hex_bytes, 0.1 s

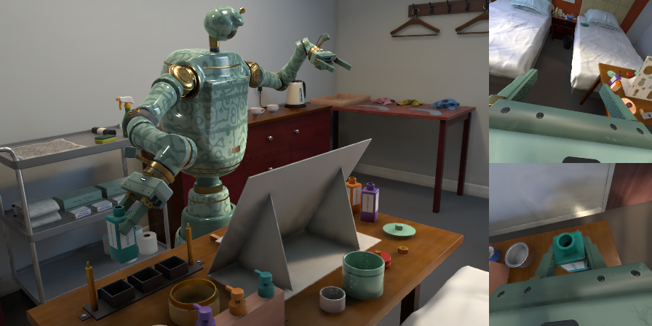R -279 353 826, -55 60 -58, -72 0 69, 43. L 393 104 1800, 62 40 -67, -73 0 -68, 110. Base. Camera 534, -1 27 96, 100 4 0

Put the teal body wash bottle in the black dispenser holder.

7A68238967ED80280FA96800800800800800800000800800800
